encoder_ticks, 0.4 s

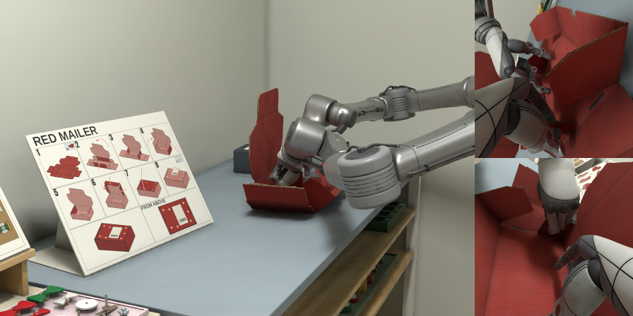R joints 63 48 -64 111 65 -56 18, 636 -53 791, 1 0 -100, 53 85 1, 57, tips 10 1 134, 16 101 135, 7 47 79, -11 43 70. L joints 56 52 -62 117 52 -48 -15, 659 87 795, 51 3 -86, -9 100 -1, 0, tips 18 -41 121, 20 -55 122, 7 -48 68, -11 -46 60. Torso joints 568. Camera 222 1728 1259, 30 -93 -21, -95 -31 0
2764,2594,1321,3314,2792,1413,2256,57,10,1,134,16,101,135,7,47,79,-11,43,70,2688,2643,1338,3376,2642,1507,1879,0,18,-41,121,20,-55,122,7,-48,68,-11,-46,60,568

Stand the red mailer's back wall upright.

2804,2617,1353,3334,2848,1384,2259,58,10,0,134,17,101,136,7,47,80,-11,43,71,2683,2637,1332,3364,2640,1510,1875,0,20,-61,113,24,-37,111,7,-48,68,-11,-45,61,568
